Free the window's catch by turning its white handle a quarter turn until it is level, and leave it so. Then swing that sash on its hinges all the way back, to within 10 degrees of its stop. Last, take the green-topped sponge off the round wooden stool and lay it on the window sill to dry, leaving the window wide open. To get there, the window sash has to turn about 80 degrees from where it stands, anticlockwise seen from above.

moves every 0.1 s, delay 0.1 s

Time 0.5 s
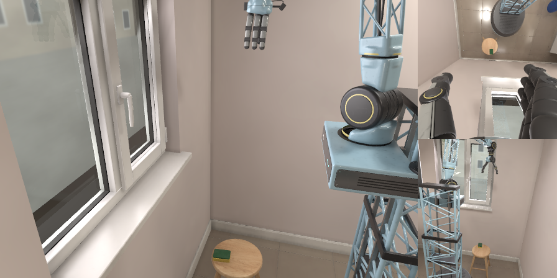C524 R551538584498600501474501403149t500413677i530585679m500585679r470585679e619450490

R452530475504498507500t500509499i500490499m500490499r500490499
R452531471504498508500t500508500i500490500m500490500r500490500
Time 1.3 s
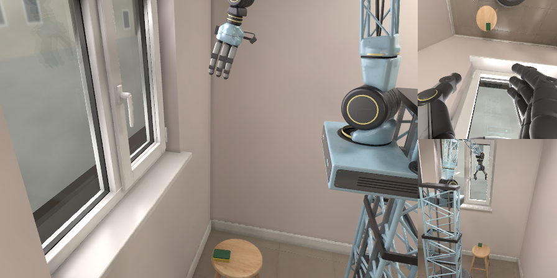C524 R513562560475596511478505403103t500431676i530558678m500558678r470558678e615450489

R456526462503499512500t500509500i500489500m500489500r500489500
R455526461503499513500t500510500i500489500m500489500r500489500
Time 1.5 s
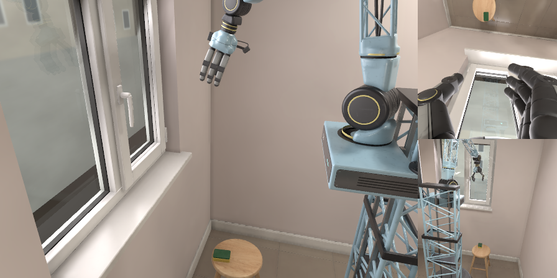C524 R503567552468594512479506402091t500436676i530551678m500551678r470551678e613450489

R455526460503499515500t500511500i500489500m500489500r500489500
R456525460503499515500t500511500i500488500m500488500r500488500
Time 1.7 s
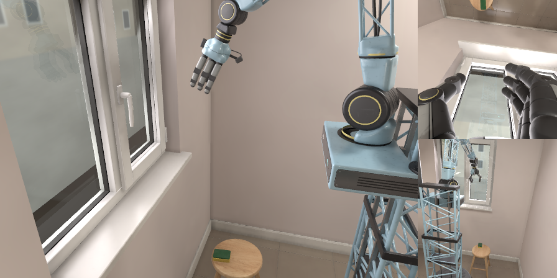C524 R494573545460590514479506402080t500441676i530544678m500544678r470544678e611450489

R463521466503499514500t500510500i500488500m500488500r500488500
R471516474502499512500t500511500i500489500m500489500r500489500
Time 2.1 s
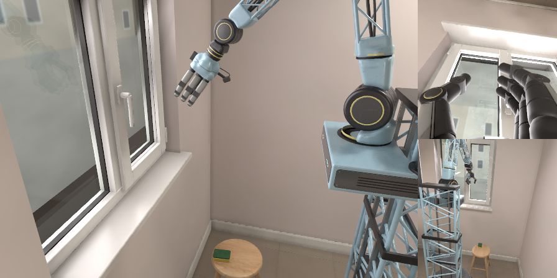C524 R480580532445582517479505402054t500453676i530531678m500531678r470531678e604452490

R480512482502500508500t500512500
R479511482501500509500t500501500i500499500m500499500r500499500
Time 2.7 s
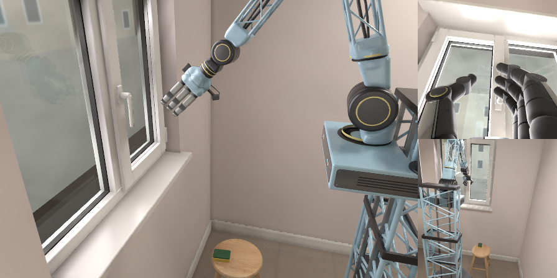C524 R467587521431569519478504403038t500465675i530527678m500527678r470527678e593454489

R470518480503501518500t500505499i500498500m500498500r500498500
R468519483504501521500t500501500i500501500m500501500r500501500e449522507
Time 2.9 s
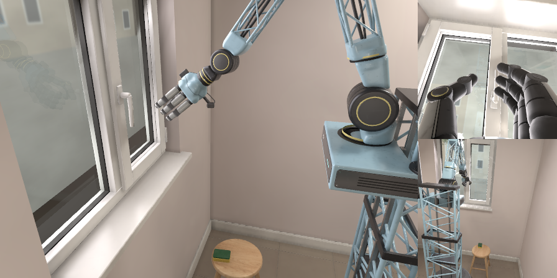C524 R462590517424561521477504403038t500468676i530528678m500528678r470528678e587456491

R469517486504502522500t500503500i500498500m500498500r500498500e444527506
R476513491503502520500t500500501i500501500m500501500r500501500e450527507
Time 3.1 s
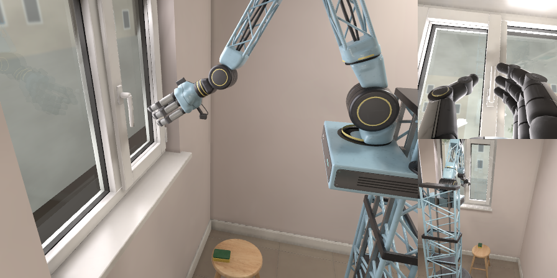C524 R455593514416549523475503403035t500469675i530527678m500527678r470527678e577460492

R484509496502501517500
R492505500502500511500
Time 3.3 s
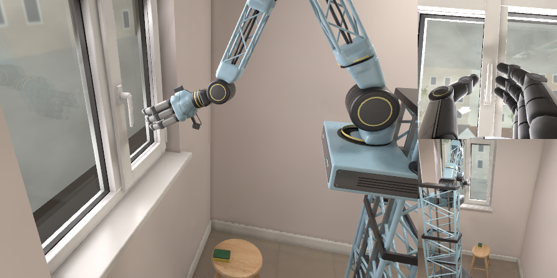C524 R450595512411538525473501404035t500470676i530527678m500527678r470527678e567466493

R497502500501500505500
hold
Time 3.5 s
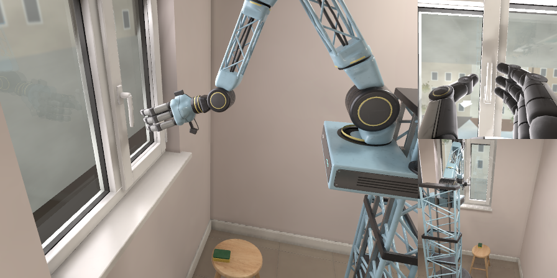C524 R449596513409532525473500404036t500469676i530528678m500528678r470528678e561469495

hold
R490501503
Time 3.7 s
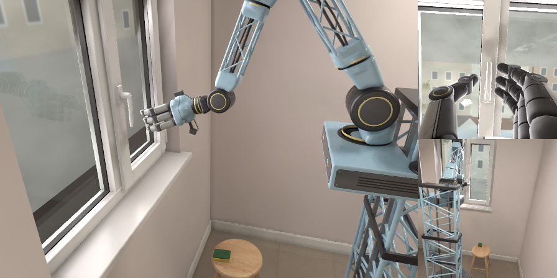C524 R449596512408531526473500404036t500469676i530528678m500528678r470528678e561470495

R479502506
R470502508
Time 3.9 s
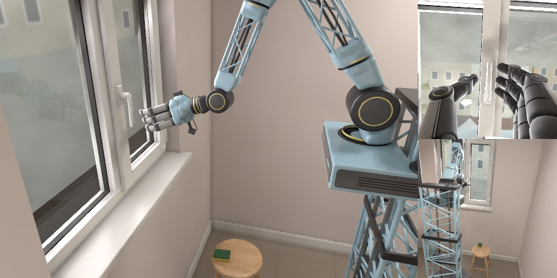C524 R446596513408531526473500404036t500469676i530528678m500528678r470528678e560470495

R468502508
R472500508
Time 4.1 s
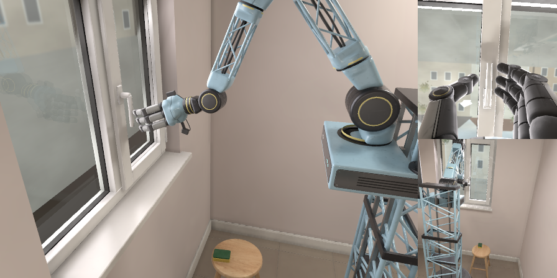C524 R440597515408531526473500404036t500469676i530528678m500528678r470528678e557472495

R479500508
R488499511502500500500
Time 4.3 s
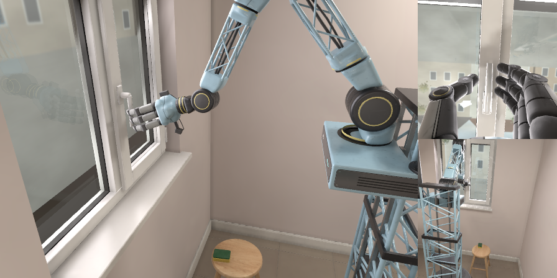C524 R434597516408531526473500404036t500469676i530528678m500528678r470528678e554474496

R496499515505500499500
R503497519511500497500
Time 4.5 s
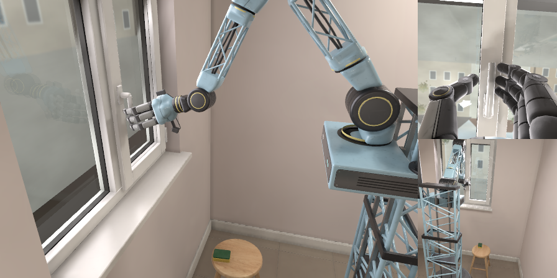C524 R432597519409531526473502404037t500469676i530528678m500529678r470528678e553475497

R506493523518500495500
R507490528525501493500e502496485
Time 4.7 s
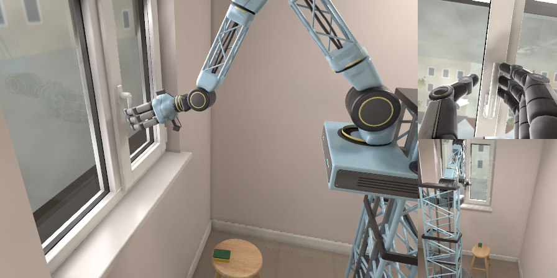C524 R433596520409531528475511404044t500469676i530535679m500536679r470531678e553475496

R507487531529502492500i500489499m500488499e500497481
R507484535533503492500i500481498m500482498r500493499e499498477
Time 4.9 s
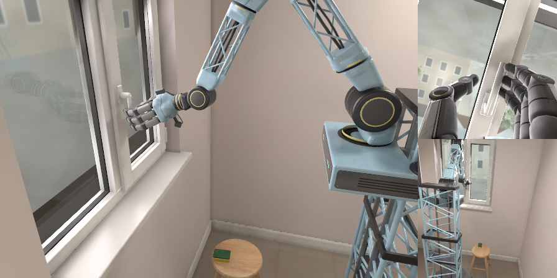C524 R433594522410530531477529407052t500469676i530547680m500544680r470534679e554474492

R507481536535503492500i500473496m500476496r500491498
R506476534536503492500i500468495m500472495r500488498
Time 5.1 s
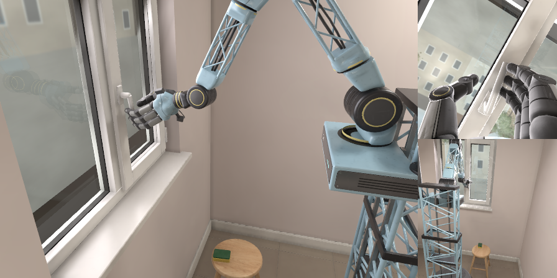C524 R435592526412529538480549415054t500469676i530549680m500546681r470536680e554473488

R505473530536503493500i500465494m500469494r500487497
R504469525536503493500i500463492m500466492r500485496
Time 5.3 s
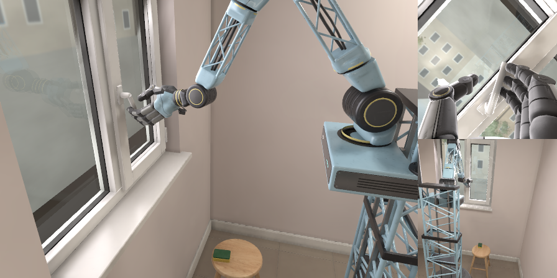C524 R436589530414525544485569429053t500469676i530546680m500545680r470536680e554473483

R503467520536503494500i500463491m500465491r500484496
R501465513536502494500i500464490m500465490r500484496e495503477
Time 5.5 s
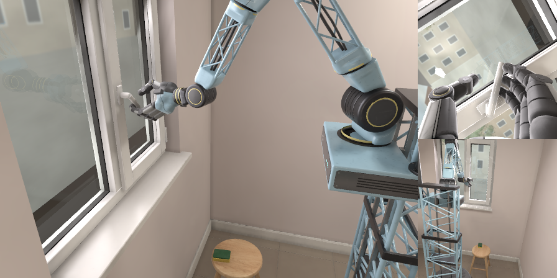C524 R436585533415520549490584447048t500469676i530538680m500540680r470534679e553474478

R501466509534501495500i500467490m500466490r500485496e495504479
R500469506527501497500i500470490m500468489r500486496e495505474
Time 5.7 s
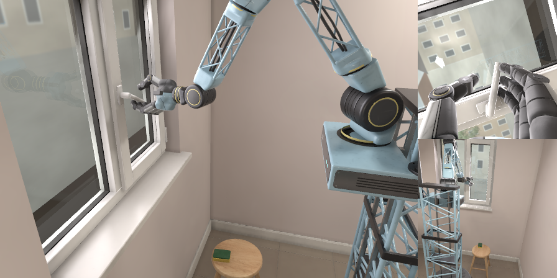C524 R436581534416514553495595468042t500469676i530531678m500534679r470530678e552474473

R500474503519500499500i500473491m500469489e494508465
R499477500515500500500e493511458
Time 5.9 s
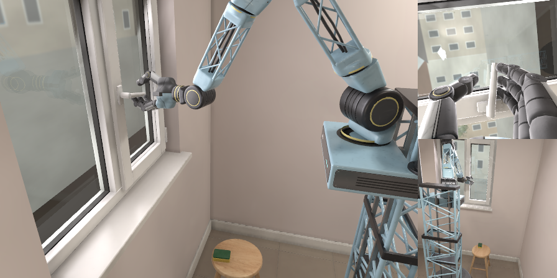C524 R436578535417508555499599484038t500469676i530525677m500530678r470528678e551475468

R499478499513500500500i500478493e495511461
R499480498511500501500i500480493e496510469
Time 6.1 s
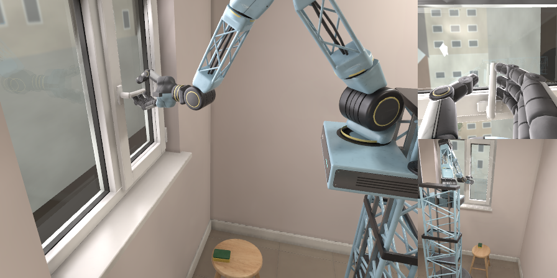C524 R436576535417505555501600492037t500469676i530523677m500529678r470527677e550477460

Ri500481494r500491498e499505482
Ri500483495
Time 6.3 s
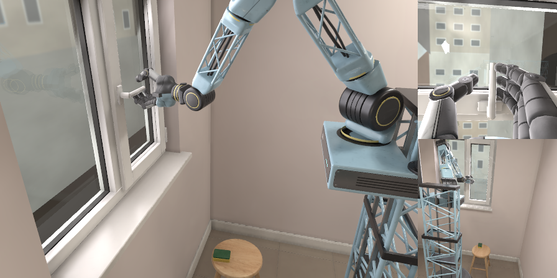C524 R436575535417503556502600498036t500469676i530523677m500528678r470527677e549480453

Ri500483495
Ri500484495r500492498
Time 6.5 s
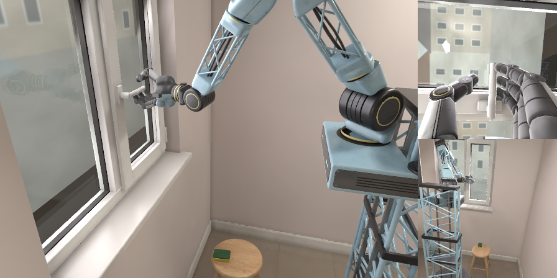C524 R436575535417503556502600498037t500469676i530523677m500529678r470527678e548481451

Ri500485496
R498494500i500486496e496506492
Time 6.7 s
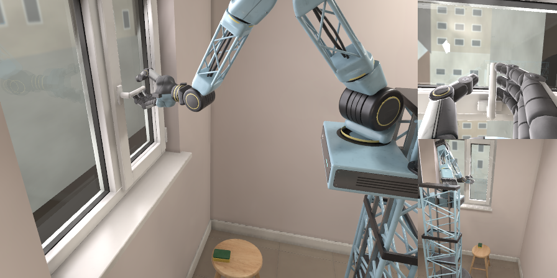C524 R436575535417503556502600498037t500469676i530524677m500529678r470527678e548481451

R495501500i500487496m500473489r500492498e488515483
R487501502i500489497e485520480
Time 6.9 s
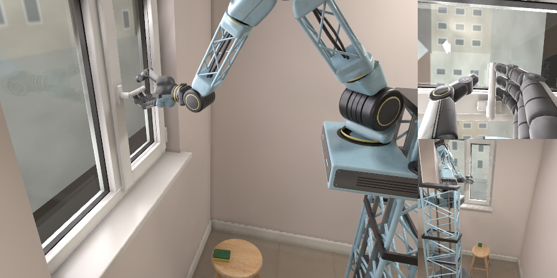C524 R436575535417502556501600499034t500469676i530521676m500526678r470525677e547482450

R479496503i500493498r500497499e488516488
R476489504i500498501m500482494r500505502
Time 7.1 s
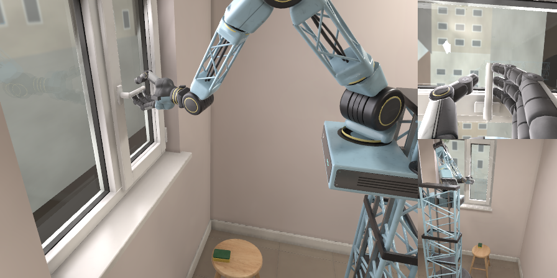C524 R435577535417502556501600499027t500469676i530517674m500519674r470520676e544486446

R477483506i500498501m500486496r500507502
R493487504501498500500i500497500m500494498r500507502
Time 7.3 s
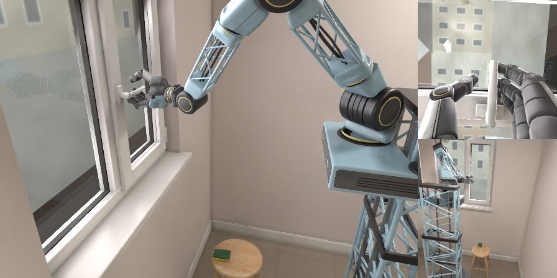C524 R429575536417500556500600499016t500469676i530519676m500508671r470523677e542488445

R505492500501497500500i500507502m500511505
R514495499500495500500i500509502m500513505
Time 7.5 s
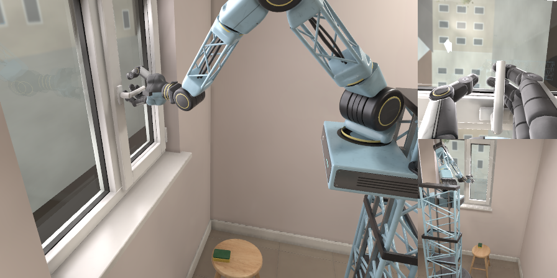C524 R428573537416500555500600500017t500469676i530519676m500509672r470527678e543488445

R521497498500493500500i500509502m500516506
R531499498500489499500i500507501m500513504r500501500
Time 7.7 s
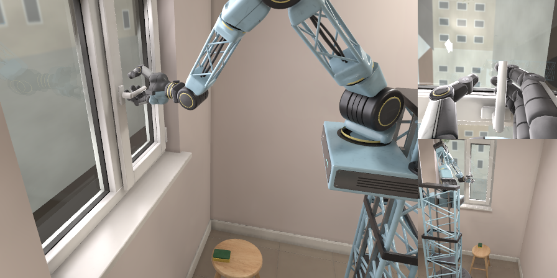C524 R430572536414500552499600500027t500469676i530526678m500519676r470528678e544486447

R539500498500486499500m500511503
R547500500500484499500m500504501
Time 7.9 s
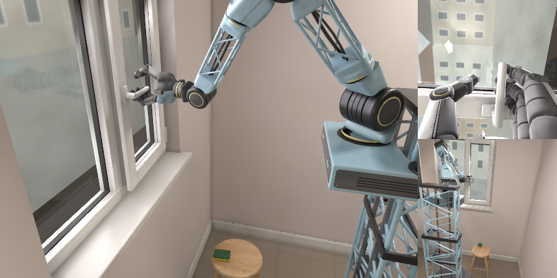C524 R436572535411500545500600500035t500469676i530533679m500527678r470528678e546483450

R553500503500482500500e514480536
R556499506500481500500i500494498m500498499
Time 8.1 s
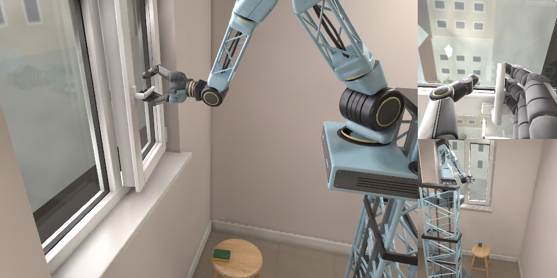C524 R445572535406500534500600500038t500469676i530536680m500530679r470528678e549479455

R556500510500480499500i500492497
R554500513500480499500i500490497
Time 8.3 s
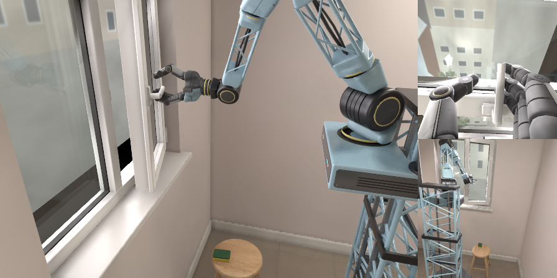C524 R456572536402499522499600500037t500469676i530535679m500529679r470528678e551476463

R553500516500480499500i500490497
R551499520501480500500i500489498
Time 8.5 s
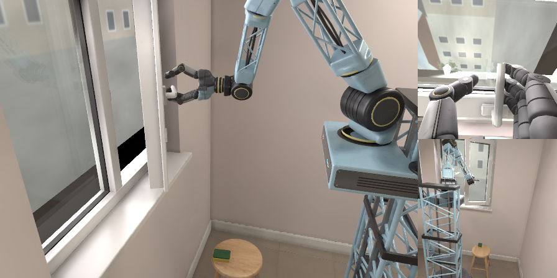C524 R466572538400500508500600499037t500469676i530534679m500529678r470528678e552475470

R550499523501479500500i500489497
R549499527500479500500i500488497
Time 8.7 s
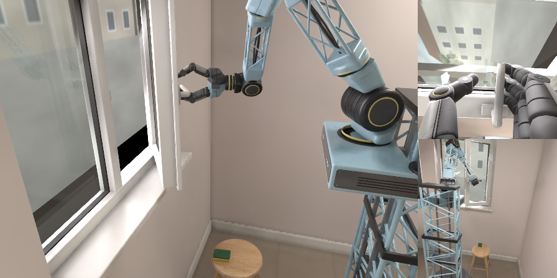C524 R476572542400500495500600500036t500469676i530534679m500529678r470528678e551475479

R547499529500480500500i500487497
R540499528501483500500i500486497
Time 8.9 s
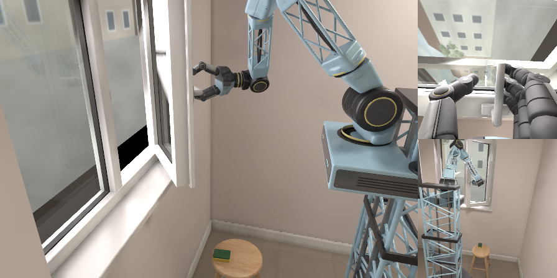C524 R485572547402500481500600499036t500469676i530533678m500529678r470528678e548478489

R532499525501486500500
R526498523501487500500i500487497e498513539
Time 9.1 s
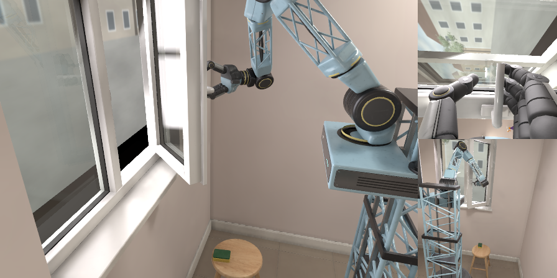C524 R493572552405500470500600499036t500469676i530530678m500529678r470528678e545482498

R523499522500488500500i500489497e511505544
R522499524500488500500e521499547
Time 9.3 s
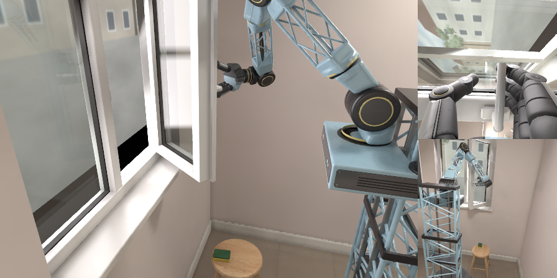C524 R497572556408500462501600500036t500469676i530525677m500528678r470528678e545485506

R522499524500489501500i500495499e526498546
R521499524501489500500i500496499e528498544
